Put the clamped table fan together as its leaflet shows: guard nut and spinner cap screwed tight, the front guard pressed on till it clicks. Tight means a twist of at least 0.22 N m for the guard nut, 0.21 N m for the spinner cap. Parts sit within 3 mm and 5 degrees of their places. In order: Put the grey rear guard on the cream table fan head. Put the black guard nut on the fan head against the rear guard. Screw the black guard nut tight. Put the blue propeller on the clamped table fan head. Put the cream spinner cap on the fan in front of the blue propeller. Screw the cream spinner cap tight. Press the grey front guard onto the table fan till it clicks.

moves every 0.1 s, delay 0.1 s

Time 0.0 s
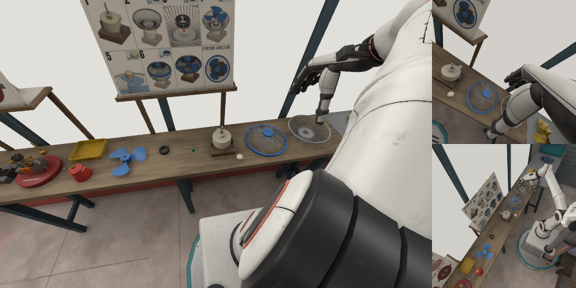C551 R576579359500600500484500599136t521485675i530648677m506649678r482650673l460647646e519533252

hold
B500503500
B499510500
B498521499
B497531499
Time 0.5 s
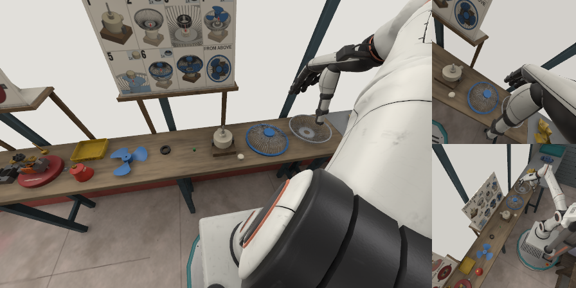C551 R576579359500600500484500599136t521485675i530648677m506649678r482650673l460647646e518533252

B497540499
B496548499
B495555498
B495560498
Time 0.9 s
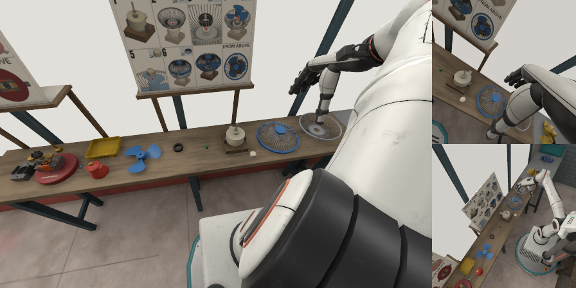C551 R576579359500600500484500599136t521485675i530648677m506649678r482650673l460647646e522533253

B495563498
B494566498
B494567498
B494566498
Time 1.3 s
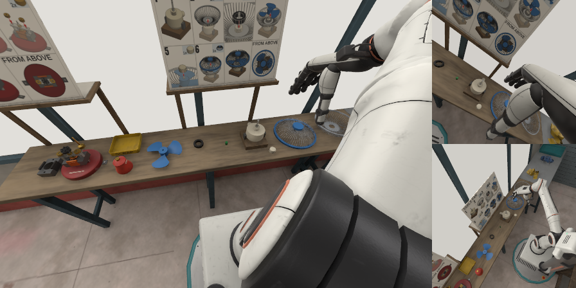C551 R576579359500600500484500599136t521485675i530648677m506649678r482650673l460647646e523533253

B495564498
B495559498
B496553498
B496546498
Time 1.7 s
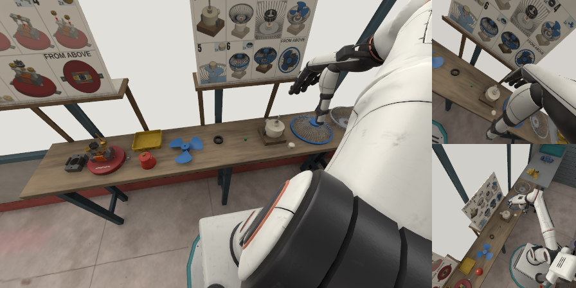C550 R576578359500600500484500599136t521484675i530648677m506649678r482650673l460647646e519533252

B497537499
B497529499
B498519499
B499509500
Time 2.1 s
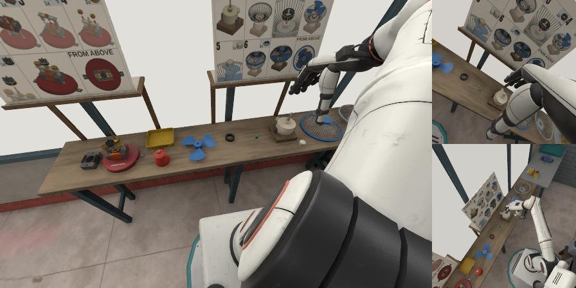C550 R576578359501600500484500599136t521484675i530648677m506649678r482650673l460647646e519533252

hold
hold
hold
hold
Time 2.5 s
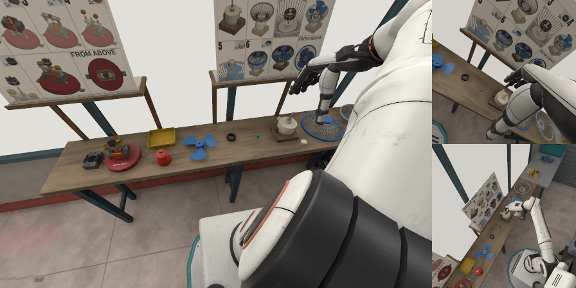C551 R576579359500600500484500599136t521485675i530648677m506649678r482650673l460647646e519533252

hold
R500504500e500504500
R500511500e500512500
R500519500e500519500
R500523500e500521500
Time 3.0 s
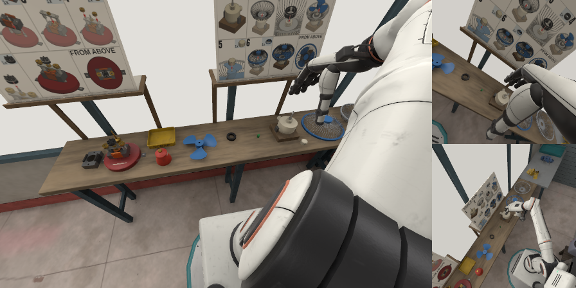C550 R576579359500600500484500599136t521484675i530648677m506649678r482650673l460647646e519533252

R500524500e499521499
R500521500e500521500
R500514500e500519500
R500506500e500511500
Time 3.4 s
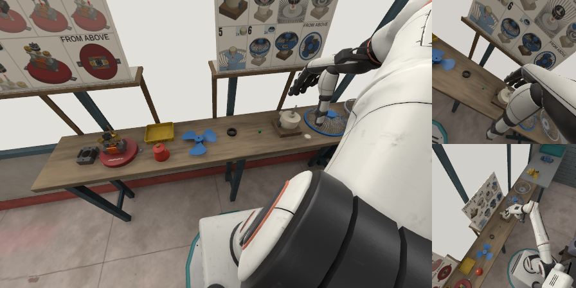C551 R576580359500600500484500599136t521484675i530648677m506649678r482650673l460647646e519533252

hold
hold
hold
hold
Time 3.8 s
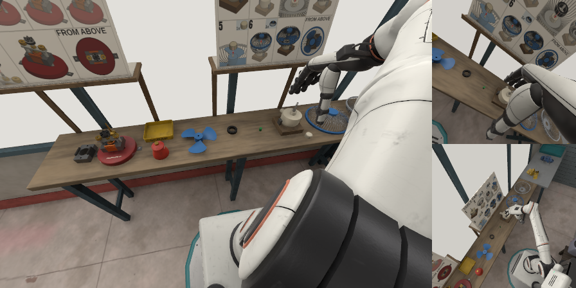C551 R576578359500600500484500599136t521484675i530648677m506649678r482650673l460647646e519533252

R510503502501501500500t500503501i500497501m500497500r500497500l500498501
R521507505503502500500t500508501i500492501m500491500r500491500l500494503
R533512509504504501500t500512501i500489501m500488500r500488500l500492504
R540516511505505501500t500511500i500488500m500488500r500488500
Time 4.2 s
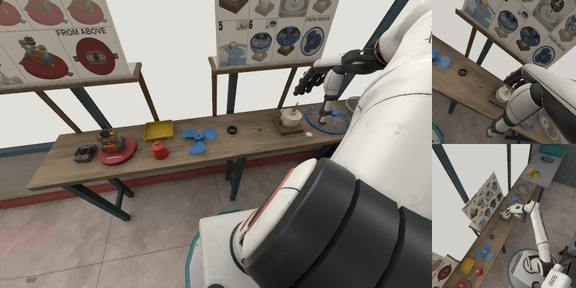C551 R582580361500600503486497599131t521491677i530642678m506643678r482643673l460643648e520532254

R545518512506505501500t500511500i500490500m500488500r500488500
R546517512507506500500t500512500i500489500m500488500r500488500l500496502
R547517512507506499500t500513500i500489500m500488500r500488500
R546518512506506499500t500512500i500489500m500488500r500488500l501496502
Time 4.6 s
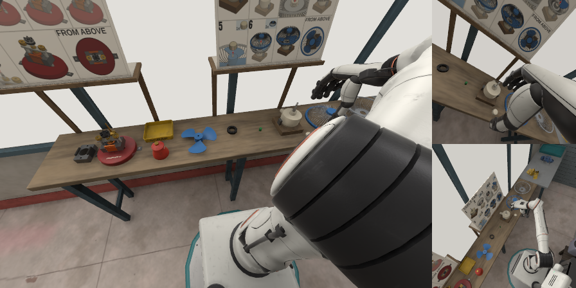C551 R602588367499599512494488599100t521506677i530627678m506627678r482627673l460637651e527531263

R546518512506506499500t500511500i500489500m500488500r500488500l501494503
R546518513507506499500t500510500i500489500m500488500r500488500l501492503
R546518512507505499500t500510500i500489500m500488500r500488500l500492503
R546518512507505499500t500509500i500488500m500488500r500488500l500490501
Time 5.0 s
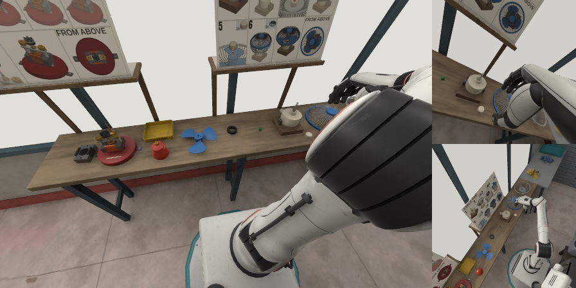C551 R622596373499598521502479598072t521520677i530613678m506612678r482612673l461629654e539531271

R545518512507506498500t500509500i500488500m500490500r500495500l500487500
R545518513507507498500t500509500i500494500m500495500r500495500l500490499
R545517513507506498500t500501500i500497500r500497500l500490500
R545517512507506498500t501512498i500492498m500495499l500488500
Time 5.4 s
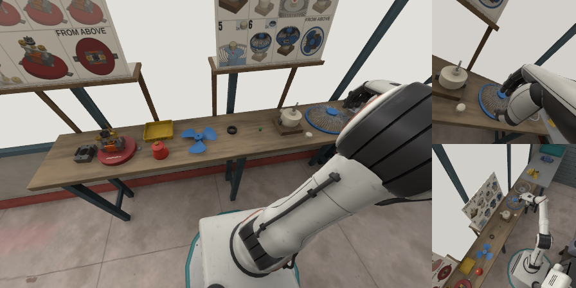C551 R643603378502596529510470595049t521531677i530601678m506601678r482603673l461615655e553533279

R545518512507506498500t500502500i500499500m500499500l500496500
R545518513507506497500t500506499i500496499m500498499l500495500
R545518513507506497500t499497501i500504501m500502501l500497500
R544516513507506497500i500502500m500501500
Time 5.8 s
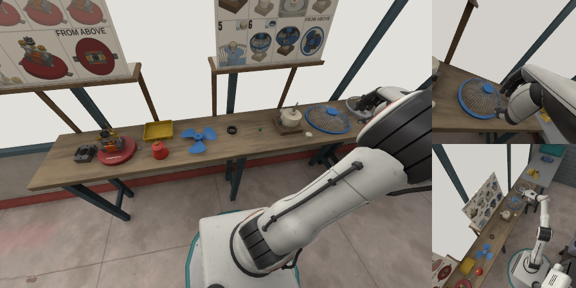C551 R663611384506592538517462591041t522536676i530597678m506598677r482601673l461606655e567539285

R545516513507506497500
R545517514507506497500
R545517514506506497500
R544516513506506497500
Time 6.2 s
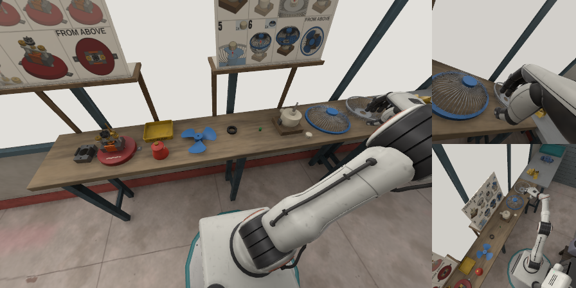C551 R684619390511589545523454586045t521533677i530599678m506599678r482601673l461603655e582548290

R542516513506506497500
R538517514506505497500
R527517513
R514515511503502498500
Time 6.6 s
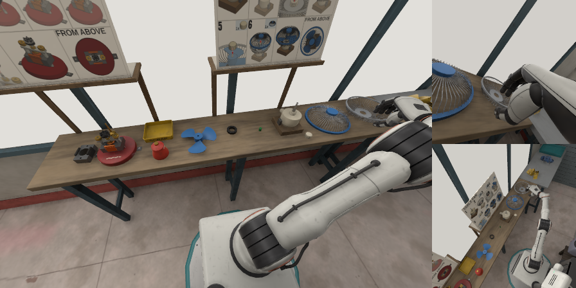C551 R702627396516585550528448581045t521533677i530599678m506600678r482601673l461603655e595562295

R504506507
hold
R499498500
hold
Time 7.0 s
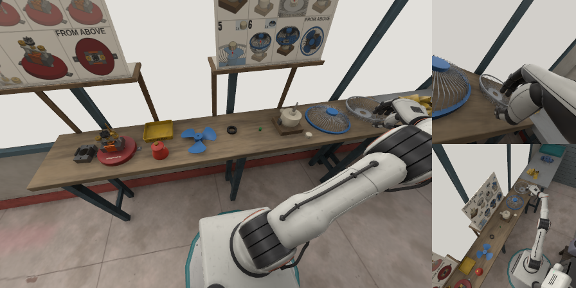C551 R704630399518584551528446579045t521533677i530599678m506600678r482601673l461603655e598566297

R499500501t500503500i500498500m500498500r500497500l500497500
R500504504t500505500i500496500m500496500r500495500l500495500
R501510507t500505500m500496500r500495500l500495500
R502513508t500505500i500496500m500496500r500495500l500495500
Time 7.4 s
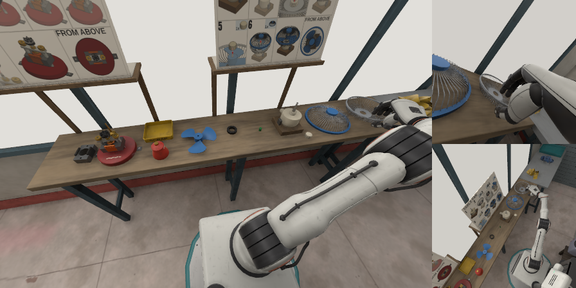C551 R705631400518584551528446579039t521537677i530597678m506597678r482597673l461599655e598567298

R502513508t500504500i500496500m500496500r500495500l500495500
R502512508t500504500i500496500m500496500r500495500l500495500
R501511507t500504500i500496500m500496500r500495500l500495500
R500506504t500504500i500496500m500496500r500495500l500495500
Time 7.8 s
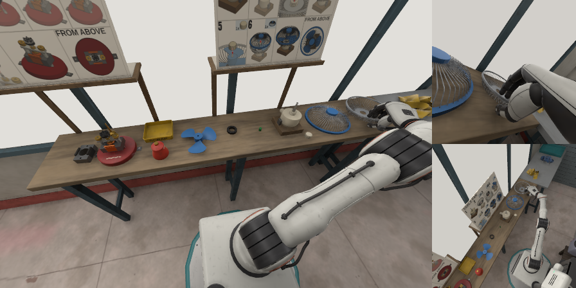C551 R706637403518584551528446579029t521542677i530592678m506592678r482591673l461593655e600572300

R500501501t500504500i500496500m500496500r500495500l500495500
Rt500503500i500496500m500496500r500495500l500495500
Rt500504500i500496500m500496500r500495500l500495500
Rt500504500i500496500m500496500r500495500l500495500
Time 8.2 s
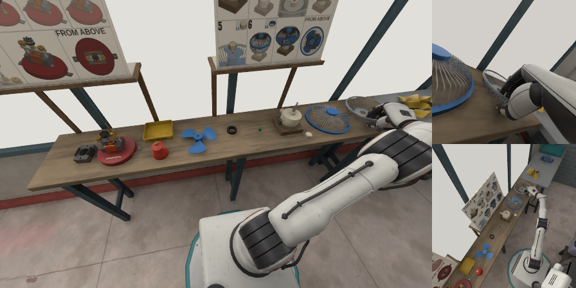C551 R706639404518584551528446579019t522547677i530587678m506587678r482585673l461587655e601573301

Rt500504500i500496500m500496500r500500499l500495500
Rt499504500i500495500m500496500r500502500l500495500
Rt499504500i500495500m500496500r500502500l500495500
Rt500504500i500495500m500496500l501495500
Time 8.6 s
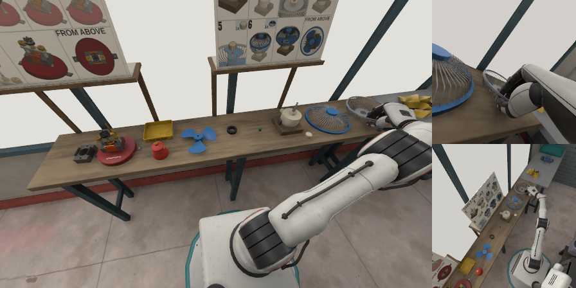C551 R706639404518584551528445579007t521553677i530581678m506581678r482585673l460580655e601573301

Rt500504500i500495500m500496500
Rt500504500i500495500m500495500l501499500
Rt500504500i500500499m500495500
Rt500504499i500497499m500500499r500499500
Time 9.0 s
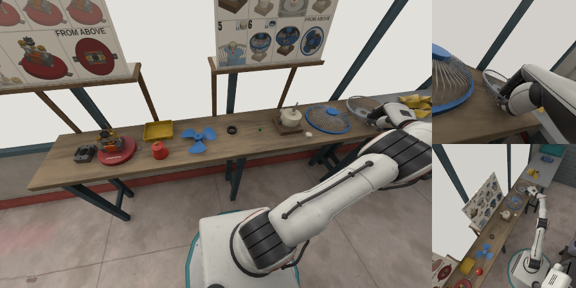C551 R706639404518584551528445579000t521556677i530577679m506576678r482585673l461577655e601573301

Rt501513495i499492497m500499498r500498499l500499500
Rt502521491i499487495m500496497r500497499
Rt503523490i499485494m500494497r500497499
Rl500498499
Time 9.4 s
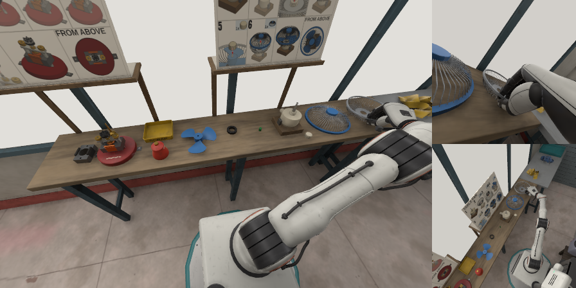C551 R706639404518584551528445579000t521559676i530577678m506576677r482582672l461577655e601573301

Rt502522492
R498498499
Rm501495498
hold
hold
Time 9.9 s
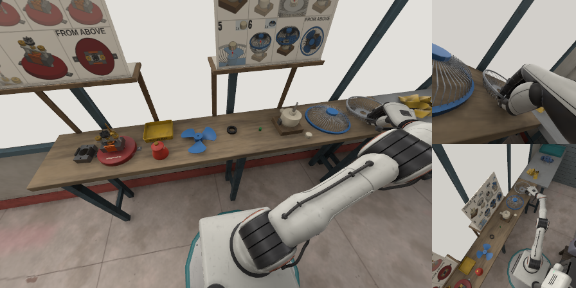C551 R706638404518584552528445579000t521559676i530577678m506576677r482582672l461575655e601573301

R499489500
R498479499
R493471498500499500500
R485471495501497500500
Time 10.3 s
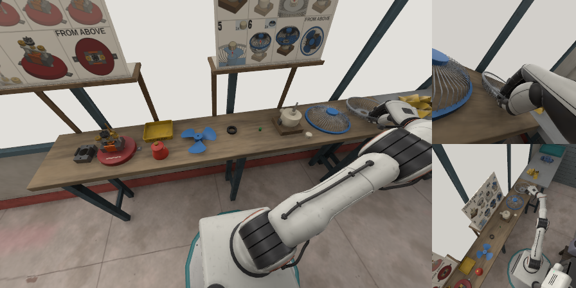C551 R705633404518584551528445579000t522559676i530577678m506576677r482582672l461575654e599569300

R471471491502494499500
R459474487502492499500
R453475486503490500500r500497499
R453476486503489500500
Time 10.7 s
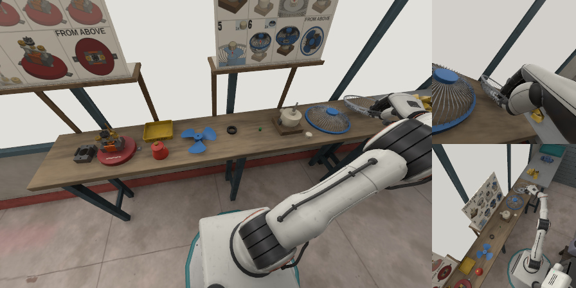C551 R694623401516582554521443580000t522559676i530578678m506576677r482583672l461575654e592560296

R453477486503489501500
R452478486503489501500
R452478485502488501500
R452477485502488501500
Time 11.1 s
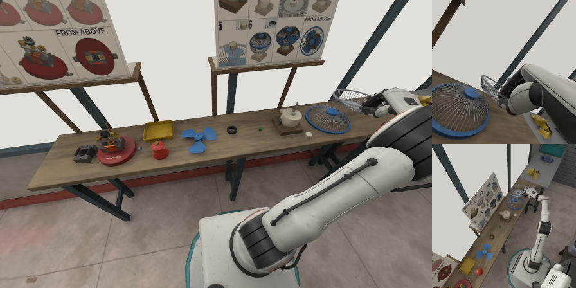C551 R673613395508579560509439579000t522559676i530578678m506576677r482582672l461575654e581548290

R453477485503488502500
R453478486503488502500
R453477486503488502500
R452477487503487502500
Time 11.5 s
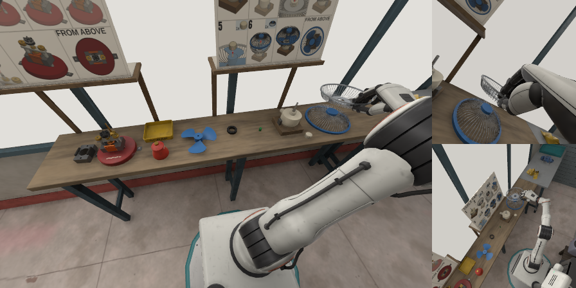C551 R652603389499577564496436577000t522559676i530578678m506576677r482582672l461575654e571541284

R452481486503488502500
R450486486503489502500
R449488486503489502500
R448490485502489502500t502521492i499484494m500496498r501496499
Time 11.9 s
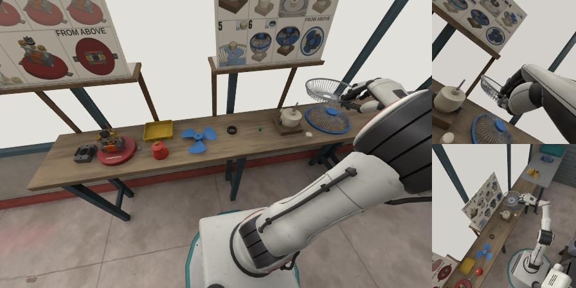C551 R628595383487573567484432572000t522559676i530578678m506576677r482582672l461575654e557534278

R449492485502490502500
R452495486502491502500
R466502490501493502500
R479508494
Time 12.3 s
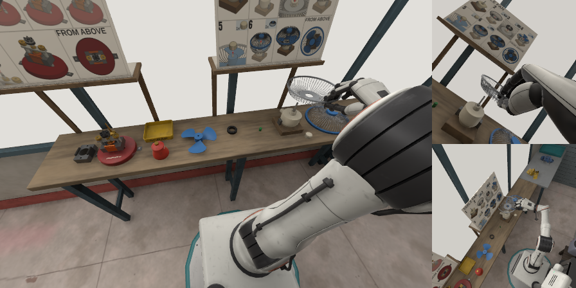C551 R607592377479571567476430567000t522559676i531578679m506576677r483582673l461575654e546531274

R490507498500497502500
hold
hold
hold
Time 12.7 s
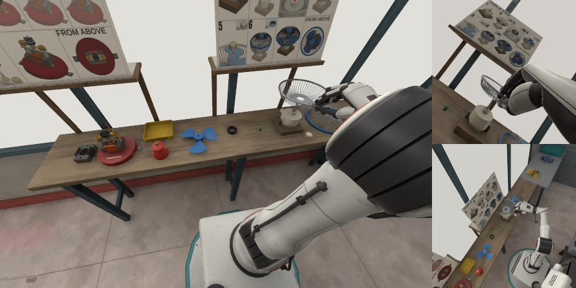C551 R603595376476571566475430567000t522559676i531578679m506576677r483582673l461575654e546531274

R498509499502500500500
R497520499503500499500
R497527499503500499500
R497527499503500499500
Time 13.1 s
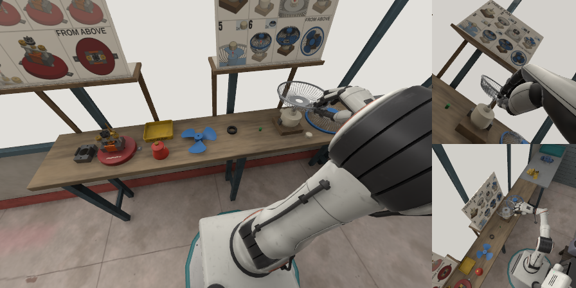C551 R603599376476570567475429565000t522559676i531578679m506576677r483581673l461575654e548532275

R497526499
R498521499
R499512499t501520492m500496499r500496498
hold
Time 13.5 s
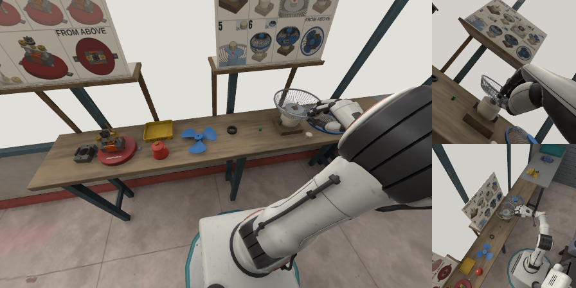C551 R602610375477568569474427563000t522559676i531578679m506576677r483581673l461575654e553533277

hold
hold
R500502500500500499500
R499505500499500498500
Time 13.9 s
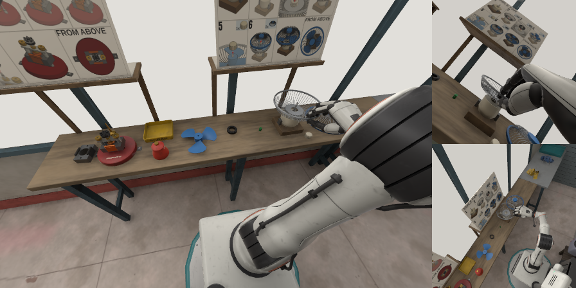C551 R602611375477569569474427564000t522559676i531578679m506576678r482581672l461575654e553533277

R499507500
R499507500
R499508500
R499507499
